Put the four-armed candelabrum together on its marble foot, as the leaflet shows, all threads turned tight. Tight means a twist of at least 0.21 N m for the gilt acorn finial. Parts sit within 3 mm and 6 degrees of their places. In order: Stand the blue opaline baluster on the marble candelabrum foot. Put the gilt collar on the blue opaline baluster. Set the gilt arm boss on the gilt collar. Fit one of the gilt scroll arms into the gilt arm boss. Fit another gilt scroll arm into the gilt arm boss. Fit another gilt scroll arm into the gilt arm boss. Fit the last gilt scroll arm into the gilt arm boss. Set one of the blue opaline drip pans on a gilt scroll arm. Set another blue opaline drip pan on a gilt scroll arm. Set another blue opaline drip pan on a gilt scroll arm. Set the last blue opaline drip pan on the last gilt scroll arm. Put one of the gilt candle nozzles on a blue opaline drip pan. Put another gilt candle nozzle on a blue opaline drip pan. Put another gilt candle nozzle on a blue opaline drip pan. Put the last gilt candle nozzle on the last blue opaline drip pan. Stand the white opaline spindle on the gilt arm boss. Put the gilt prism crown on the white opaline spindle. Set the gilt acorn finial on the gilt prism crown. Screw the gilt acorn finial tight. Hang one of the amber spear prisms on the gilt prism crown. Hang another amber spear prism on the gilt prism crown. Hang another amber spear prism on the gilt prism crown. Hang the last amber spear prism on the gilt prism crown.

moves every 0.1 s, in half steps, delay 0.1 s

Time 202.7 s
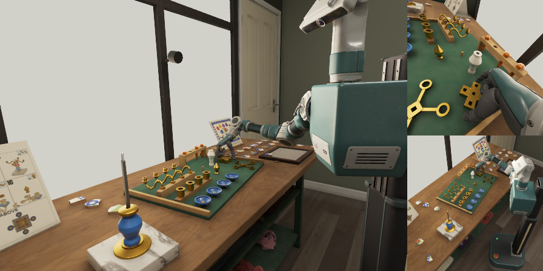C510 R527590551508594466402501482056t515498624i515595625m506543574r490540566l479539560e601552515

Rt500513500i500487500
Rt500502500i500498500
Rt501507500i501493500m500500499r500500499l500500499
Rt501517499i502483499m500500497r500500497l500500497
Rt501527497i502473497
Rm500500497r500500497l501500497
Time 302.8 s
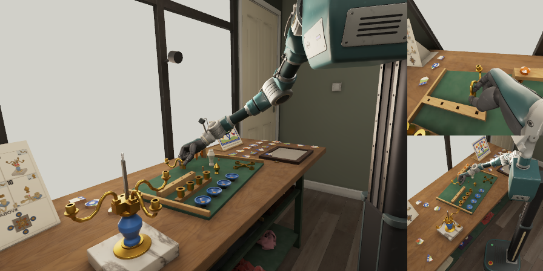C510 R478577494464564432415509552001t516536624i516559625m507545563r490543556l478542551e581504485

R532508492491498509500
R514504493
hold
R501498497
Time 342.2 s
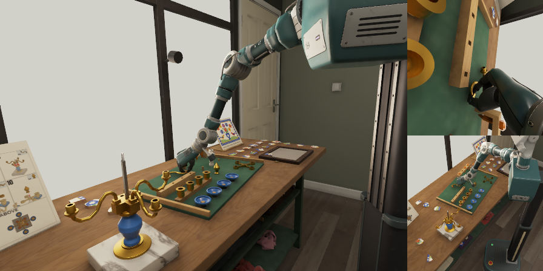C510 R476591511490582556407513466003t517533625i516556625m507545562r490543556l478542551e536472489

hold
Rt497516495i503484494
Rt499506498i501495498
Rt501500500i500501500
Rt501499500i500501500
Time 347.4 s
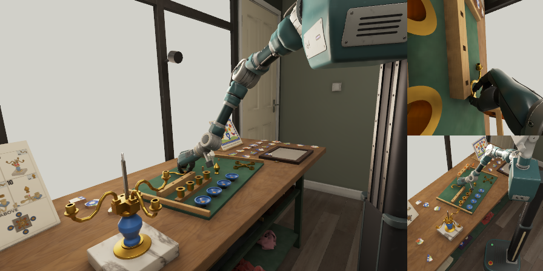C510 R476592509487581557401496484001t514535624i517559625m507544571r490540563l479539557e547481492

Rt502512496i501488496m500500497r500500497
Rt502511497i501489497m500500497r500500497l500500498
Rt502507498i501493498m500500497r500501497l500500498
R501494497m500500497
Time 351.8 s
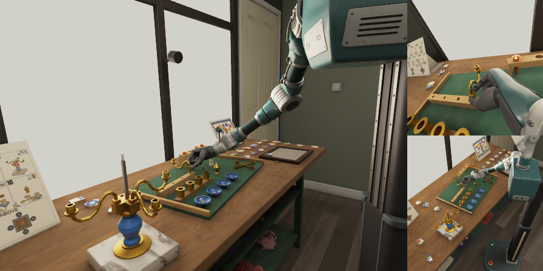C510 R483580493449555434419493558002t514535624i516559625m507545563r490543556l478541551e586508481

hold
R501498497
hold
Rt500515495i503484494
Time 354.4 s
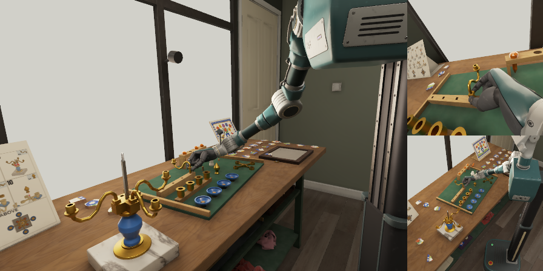C510 R484582494449552432418495557002t515535624i517559625m507545563r490543556l478541551e583512477

R502504495
R503498492503502501500
R503494489504504503500
hold
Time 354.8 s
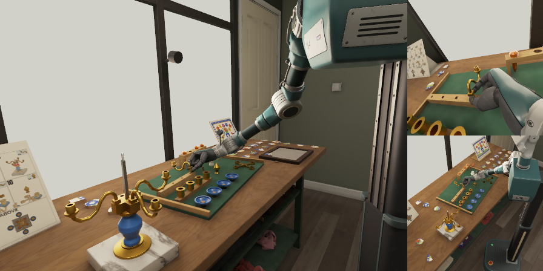C510 R484582494448552432419494558000t513536624i517558625m507545563r490543556l478541551e585513477

R502496495501502502500
hold
hold
R501494497
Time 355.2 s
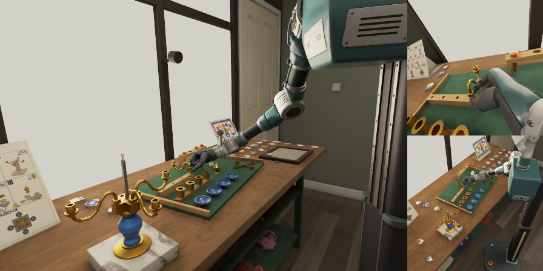C510 R484582493447552433420493559000t513536624i517558625m507545563r490543556l478541551e586513476

R501492497e500502496
R502492499e500504496
hold
hold
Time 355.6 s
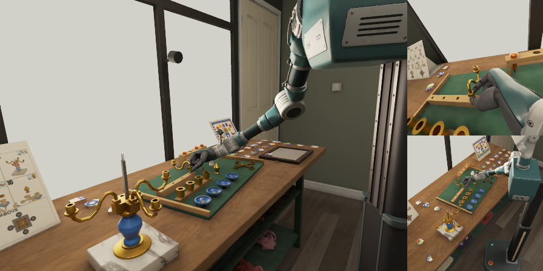C510 R484581493447552433420493559000t513536624i517558625m507545563r490543556l478541551e586513476

hold
R499498498501502506500
R499500498502502512500
R501502497501502515500e486526469
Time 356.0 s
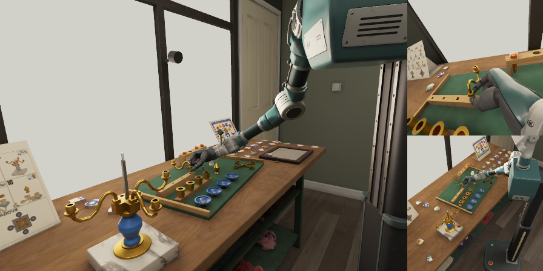C510 R483581493445551434420491560000t513536624i517558625m507545563r490543556l478541551e585515474

R502500499500504513500
R503500496
Rt503514495
hold
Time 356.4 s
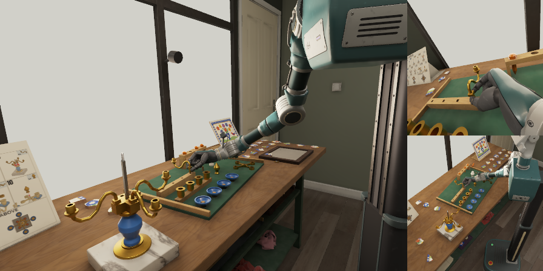C510 R483582493440547435422485561000t513536624i517558625m507545563r490543556l478541551e584518470

hold
R502502499
R502506499e483508489
R501506497e482510487
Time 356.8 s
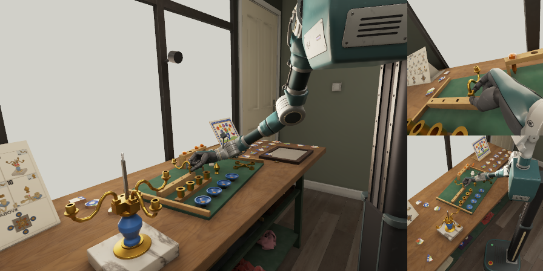C510 R483582494440547435422485561000t514536624i517558625m507545563r490543556l478541551e583519469

R500506496e484508490
R503506496501498502500
hold
R503502496499500503500
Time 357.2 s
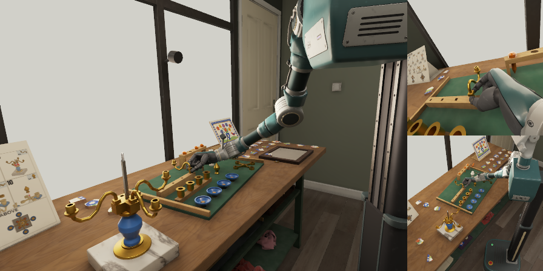C510 R483583494441548435422485560000t514536624i517558625m507545563r490543556l478541551e582519468

hold
hold
R503504496501498506500
R502506495503498510500
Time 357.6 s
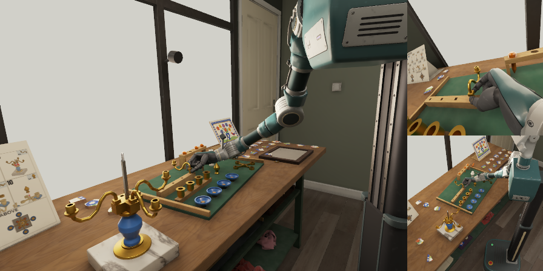C510 R483583494441549436422485560000t514536624i517558625m507545563r490543556l478541551e582519468

R503508494503498510500e476514481
R503510494501498511500e475514479
Re476510483
R503510494
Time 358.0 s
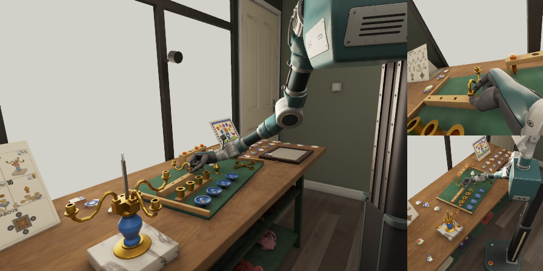C510 R483584494441551438421481559000t514536624i517558625m507545563r490543556l478541551e581520467

hold
hold
R503500494
R503494494495500507500
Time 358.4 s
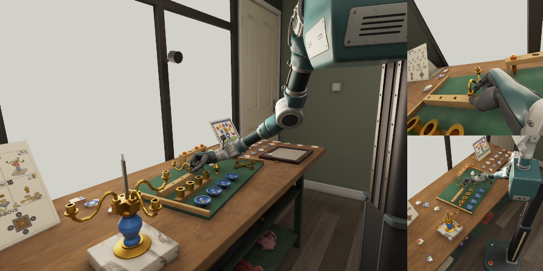C510 R483584494441551438421481559000t515536624i517558625m507545563r490543556l478541551e582520467

R503492496
hold
hold
hold
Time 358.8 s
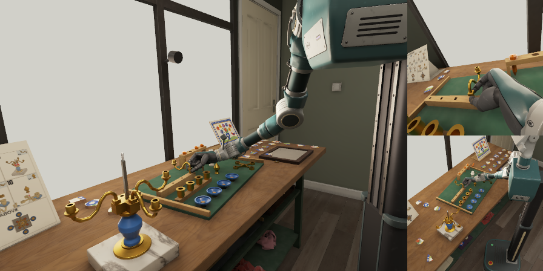C510 R483583494440549437422481559000t514536624i517558625m507545563r490543556l478541551e582521466

R502500495505498504500
R501502493507498505500
R502502495
R502502495501500502500
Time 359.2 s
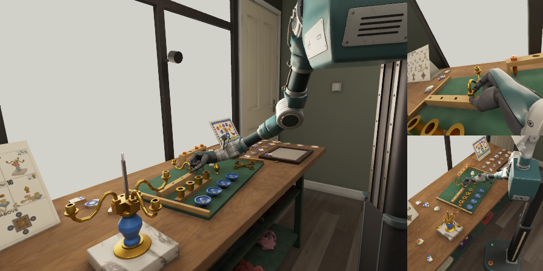C510 R483583493440551438421478558000t514536624i517558625m507545563r490543556l478541551e582521466

hold
Rt500513495
hold
R501506497496498505500
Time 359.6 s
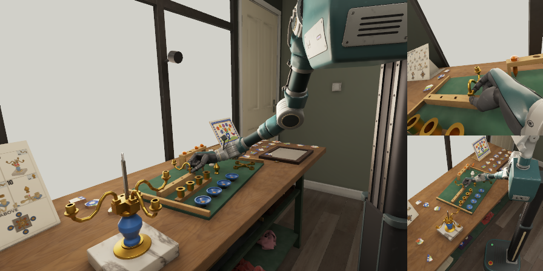C510 R483583493441552438421478557000t514536624i517558625m507545563r490543556l478541551e582521466

R501510497
R502512495496500505500t503515495i502487495
hold
hold
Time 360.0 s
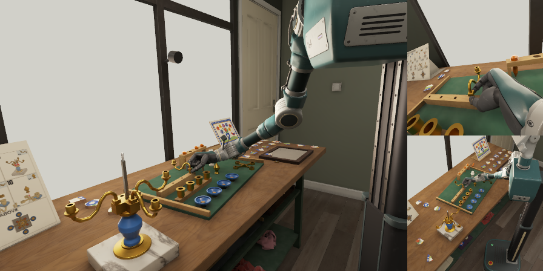C510 R483584494441552438421479558000t515536624i517558625m507545563r490543556l478541551e581521466

hold
R503500494
R503492494
hold
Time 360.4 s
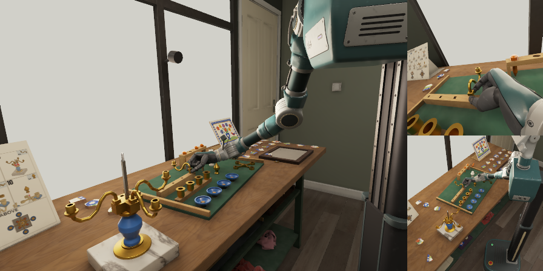C510 R483584494441552438421479557000t515536624i517558625m507545563r490543556l478541551e582521466

hold
Rt500514495
R500496496
R501498497
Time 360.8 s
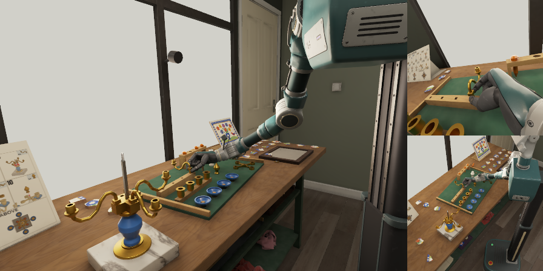C510 R483583493440550437421478557000t514537624i517558625m507545563r490543556l478541551e581521466

R503502496501500506500
R503506496505500509500
hold
hold
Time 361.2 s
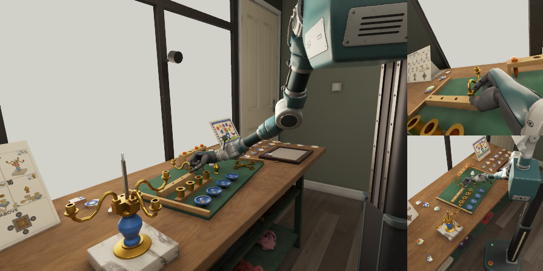C510 R483583494439550438422475557000t515536624i517558625m507545563r490543556l478541551e581521465

hold
hold
R502500495
R502496495
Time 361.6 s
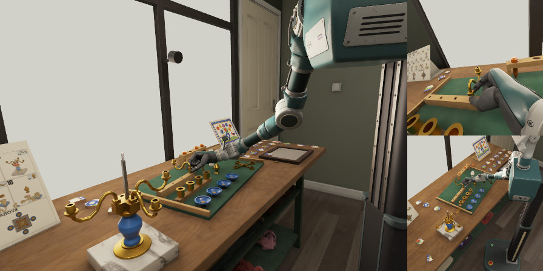C510 R483583494440551439421475557000t515536624i517558625m507545563r490543556l478541551e581521465

hold
hold
hold
hold
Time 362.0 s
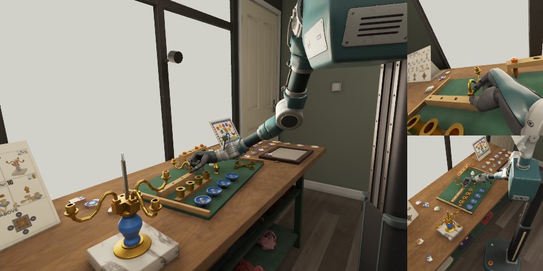C510 R483582494439550438422475557000t514537624i517558625m507545563r490543556l478541551e581521465

R503496496
R503492496
hold
hold
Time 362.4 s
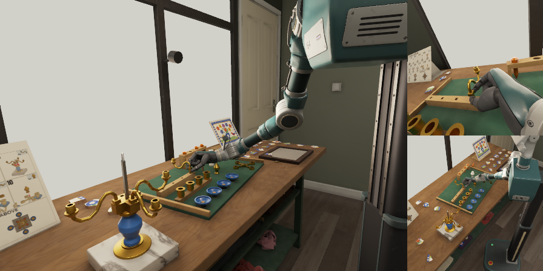C510 R483582493439549438422475557000t514537624i517558625m507545563r490543556l478541551e582522465

hold
hold
hold
R502498499497502499500
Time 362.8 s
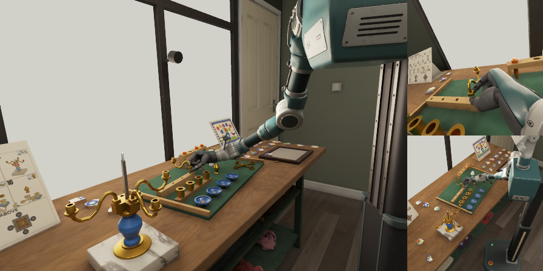C510 R483582493438548438422474557000t514537624i517558625m507545563r490543556l478541551e582522465

R502498499494504497500
R501498497494506497500
R503496496495504496500
hold
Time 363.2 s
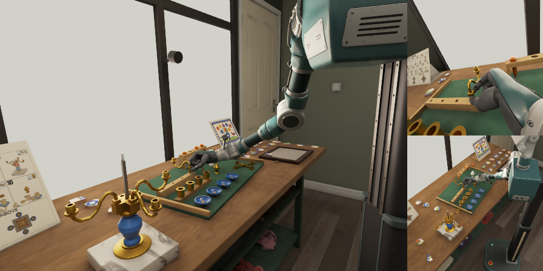C510 R483582493438547438423479561000t514537624i517558625m507545563r490543556l478541551e583522465

hold
hold
R501502497
R501506497
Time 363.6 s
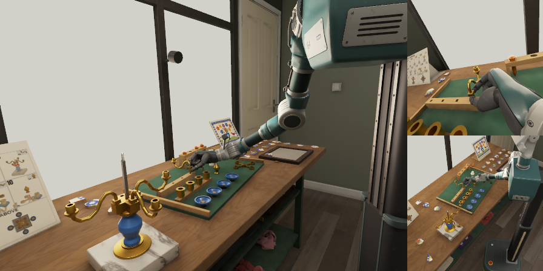C510 R483582493438548438423479561000t514537624i517558625m507545563r490543556l478541551e583522465

R501508497500502500500
R503510496
R502510495498500501500
hold
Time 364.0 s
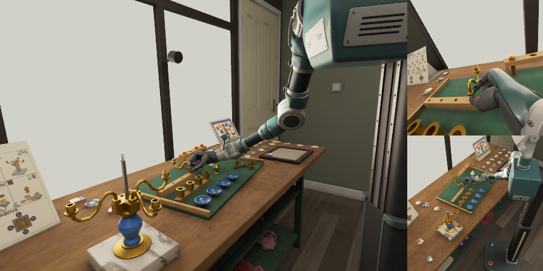C510 R483583494438549439423480561000t514537624i517558625m507545563r490543556l478541551e583521465

hold
hold
R503502494495498503500t500511497i502486495
R503498492494498501500
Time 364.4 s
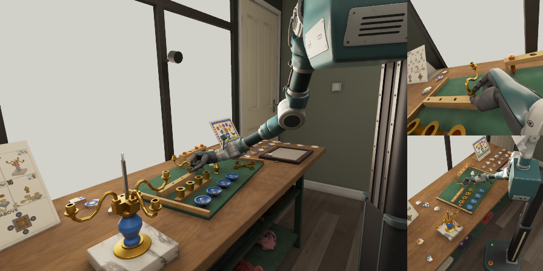C510 R483583494439550438423482561000t514539623i517557625m507545563r490543556l478541551e583521466

hold
hold
hold
hold
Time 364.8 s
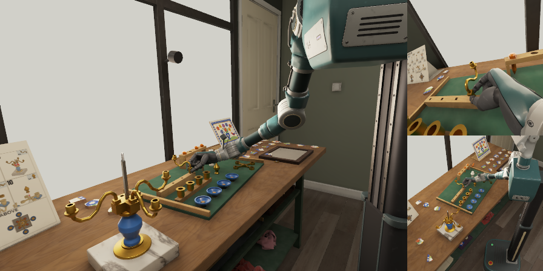C510 R483583493440549437422483561000t514538624i517556625m507545563r490543556l478541551e583521466

R501498497492498497500
R501498497484498490500
R500496500479500486500
R501494502476500485500
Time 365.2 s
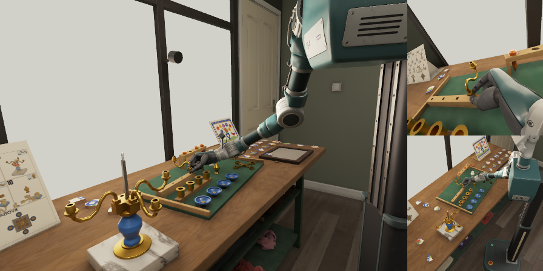C510 R483583493444547432421495561000t514538624i517556625m507545563r490543556l478541551e583519468

R502494499480498488500
R502496499486498491500
R502498499493500495500
hold
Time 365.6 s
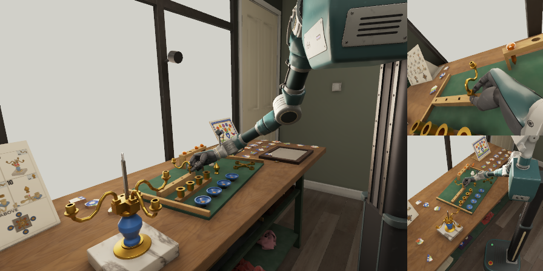C510 R483583493447543426421507561000t514538624i517556625m507545563r490543556l478541551e581517471

hold
hold
R503502496501498502500
R503504496
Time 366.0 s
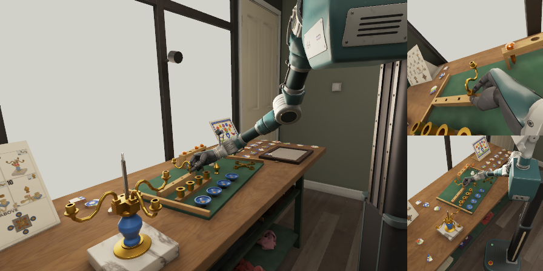C510 R484583493448542426421507561000t514538624i517556625m507545563r490543556l478541551e581517471

R500506496
R501506497501498502500
hold
R501500497500500500500
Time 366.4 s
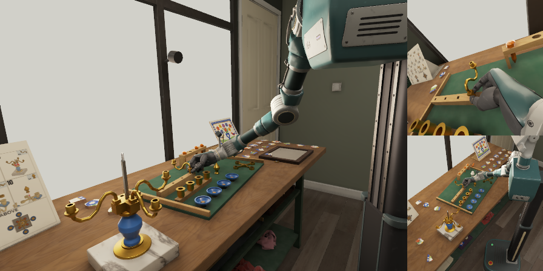C510 R483585493448542426420506560000t514538624i517556625m507545563r490543556l478541551e578518471

hold
hold
R502504499499500503500
R502508499
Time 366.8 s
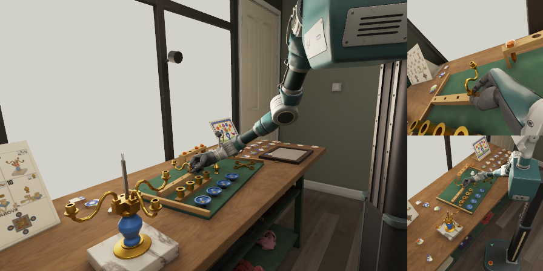C510 R483585493448541426420506560000t515538624i517556625m507545563r490543556l478541551e577518470

hold
Rt497513495i501488495
hold
hold
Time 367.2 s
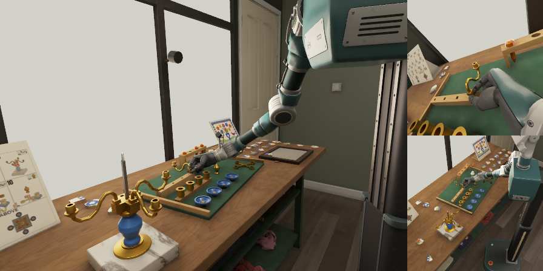C510 R483585494448541425420506560000t516538624i516556624m507545563r490543556l478541551e576518470

R503492496
R503482496
R503482496
R503488496
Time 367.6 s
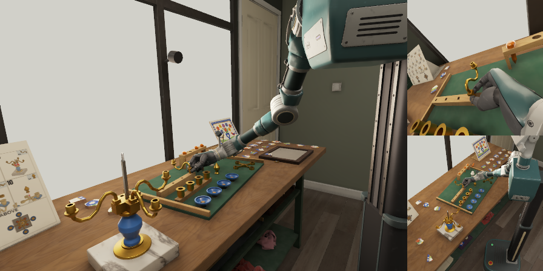C510 R483583493448541425420506560000t513539623i516556625m507545563r490543556l478541551e579517471

Re497496508
hold
hold
R502502499498500501500
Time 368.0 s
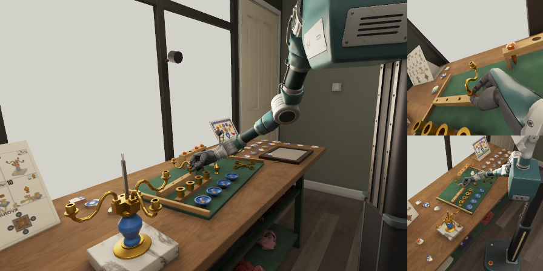C510 R483583493448541425420506560000t513539623i516556625m507545563r490543556l478541551e580517472

R502506499496500502500
R501508497495502503500
R501506497
R503504496498500501500
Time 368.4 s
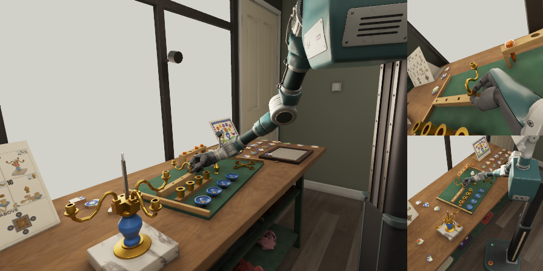C510 R483584493446538425420507560000t513538623i516556625m507545563r490543556l478541551e577518471

hold
hold
R501500497505500497500
R501500497510500493500
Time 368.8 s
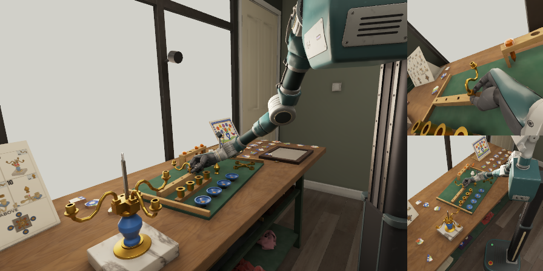C510 R483585494447540425420508560000t514538624i516556625m507545563r490543556l478541551e577517471

R501502497510500493500
R503502496509500495500
hold
hold
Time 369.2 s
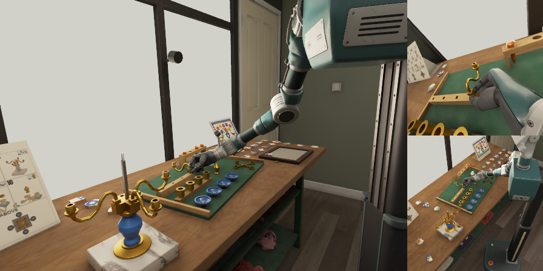C510 R483585493449546427420508560000t515538624i516556625m507545563r490543556l478541551e579517472

R501488497
R501472497502500499500
R501460502505498497500
R500460504511496494500t500511496i503486495
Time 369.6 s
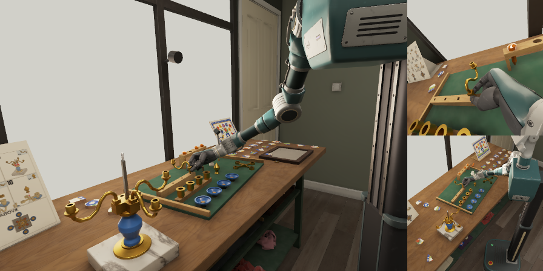C510 R483581494450547427420508560000t513539623i516556625m507545563r490543556l478541551e584514475

R495470507519492490500
R492482511527488486500
R491488514531486486500
R493492513531486486500e486460537
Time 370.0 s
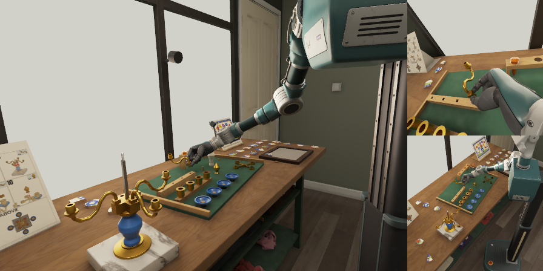C510 R482577497461564434416506554000t512539623i518556625m507545563r490543556l478541551e585507482

R493494513533486485500
R493496513534486487500t503511496i501488494
R492498511535486489500
R492500511533486490500
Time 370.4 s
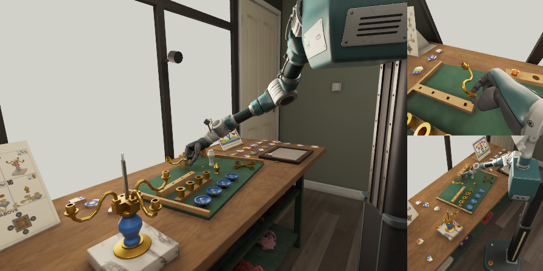C510 R481578500475582448411502546000t511539623i518556624m507545563r490543556l478541551e582499489

R494500510533486490500
R493500508534486491500
R493500508534486491500t504510497i501487495
R495502507535486493500
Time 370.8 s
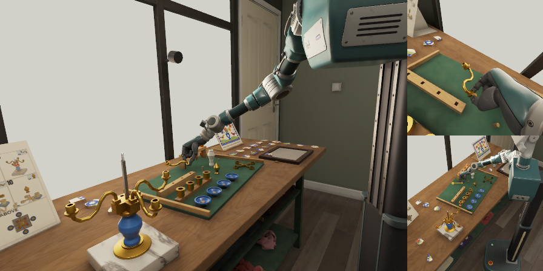C510 R480579504487594468407499537000t511539623i517556624m507545563r490543556l478541551e578493493

R495502507535486493500
R495504507536488495500
R495504507536488495500
R497506506537486497500
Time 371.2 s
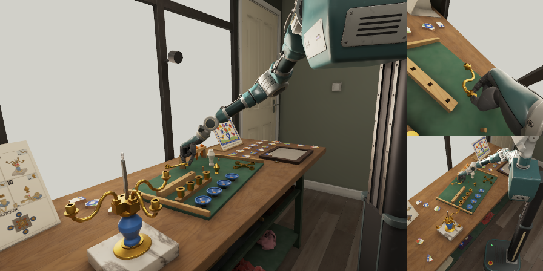C510 R479581508493599492404496527000t512539623i517556624m507545563r490543556l478541551e575491494

R497508504537486497500
R497510504536486499500t505511496
R497510504536486499500
R499512503536486499500
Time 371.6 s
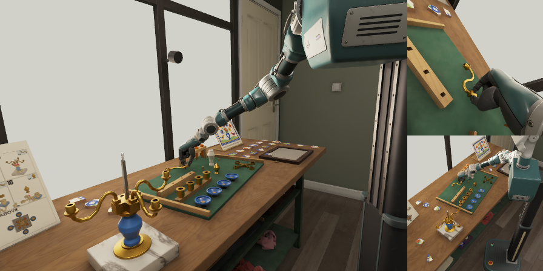C510 R477583510495598518401492514000t513539623i517556624m507545563r490543556l478541551e575496490

R501516502537486501500
R501518502535486502500
R500520500529488503500
R499520498522492502500
